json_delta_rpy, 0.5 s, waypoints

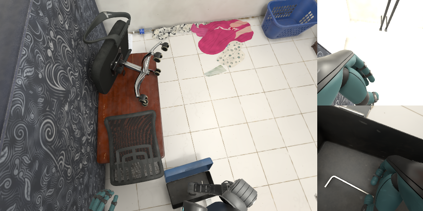R 74 -175 50, 26 -41 -87, -69 55 -47, 12, tips 18 28 106, 18 66 108, 7 44 74, -10 41 66. L 436 164 1048, 28 -91 -29, -61 7 -79, 22, tips 15 -28 124, 21 -66 126, 4 -66 125, -12 -66 122. Base. Camera 384 -22 1839, 24 -24 -94, -69 -73 1

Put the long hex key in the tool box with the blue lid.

{"right": {"position": {"x": 1.8, "y": 0.4, "z": 124.2}, "rotation": {"roll": 0.0, "pitch": -0.1, "yaw": 0.0}, "thumb": {"thumb_x": 0.0, "thumb_y": -0.1, "thumb_z": 0.0}, "index": {"index_x": -0.2, "index_y": 0.7, "index_z": -0.2}, "middle": {"middle_x": 0.0, "middle_y": 0.0, "middle_z": 0.1}, "ring": {"ring_x": 0.0, "ring_y": 0.0, "ring_z": 0.1}}, "left": {"position": {"x": 0.2, "y": 1.0, "z": 124.6}, "thumb": {"thumb_x": -0.1, "thumb_y": 0.3, "thumb_z": 0.1}, "index": {"index_x": 0.0, "index_y": 0.1, "index_z": 0.0}, "middle": {"middle_x": 0.0, "middle_y": 0.3, "middle_z": -0.8}, "ring": {"ring_x": 0.0, "ring_y": 0.6, "ring_z": 0.0}}, "base": {"forward": 0.1, "left": -0.2, "turn_left": 0.0}}
